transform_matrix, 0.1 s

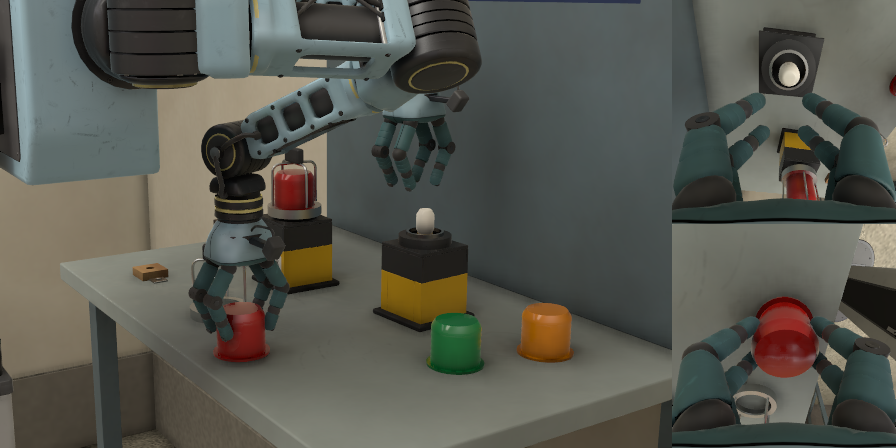R 247 -26 44, 0 1 -100, -100 -9 0, 45, tips 19 -29 130, 19 32 131, -19 31 131, -19 -30 131. L 535 6 197, 0 0 -100, -98 -18 0, 33, tips 19 25 131, 19 -25 131, -19 -23 130, -19 23 130. Base. Camera -269 -1104 453, 51 83 -23, 85 -52 0
right matrix: 0.093 -0.996 -0.001 0.247 -0.996 -0.093 0.005 -0.026 -0.005 0.001 -1.000 0.044; gripper: 0.045; thumb: 0.019 -0.029 0.130; index: 0.019 0.032 0.131; middle: -0.019 0.031 0.131; ring: -0.019 -0.030 0.131
left matrix: 0.177 -0.984 0.001 0.535 -0.984 -0.177 0.002 0.006 -0.002 -0.002 -1.000 0.197; gripper: 0.033; thumb: 0.019 0.025 0.131; index: 0.019 -0.025 0.131; middle: -0.019 -0.023 0.130; ring: -0.019 0.023 0.130
base: 0.000 0.000 0.000

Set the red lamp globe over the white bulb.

right matrix: 0.093 -0.996 -0.001 0.252 -0.996 -0.093 0.004 -0.026 -0.004 0.001 -1.000 0.070; gripper: 0.030; thumb: 0.019 -0.016 0.127; index: 0.019 0.009 0.125; middle: -0.019 0.009 0.125; ring: -0.019 -0.010 0.125
left matrix: 0.178 -0.984 -0.002 0.548 -0.984 -0.178 0.004 0.063 -0.004 0.002 -1.000 0.238; thumb: 0.019 0.024 0.131; middle: -0.019 -0.024 0.131; ring: -0.019 0.024 0.131
